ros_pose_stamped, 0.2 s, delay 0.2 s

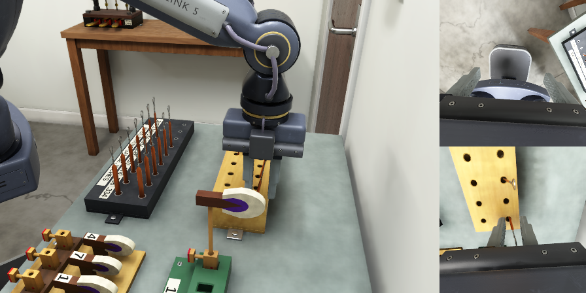R 372 -618 70, 0 0 -100, 65 -76 0, 24. L 377 -5 286, 0 0 -100, 0 -100 0, 110. Camera 23 -953 417, 54 68 -50, 78 -63 0
right_pose: {position: {x: 0.3716, y: -0.6183, z: 0.0702}, orientation: {x: -0.937, y: -0.348, z: 0.000, w: 0.002}}
right_gripper: {position: 0.0243}
left_pose: {position: {x: 0.3773, y: -0.0051, z: 0.2858}, orientation: {x: -1.000, y: 0.000, z: 0.001, w: 0.001}}
left_gripper: {position: 0.1100}

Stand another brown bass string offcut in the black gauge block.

right_pose: {position: {x: 0.3686, y: -0.6140, z: 0.0702}, orientation: {x: -0.937, y: -0.348, z: -0.001, w: 0.002}}
right_gripper: {position: 0.0163}
left_pose: {position: {x: 0.3774, y: -0.0051, z: 0.2857}, orientation: {x: -1.000, y: 0.000, z: 0.001, w: 0.000}}
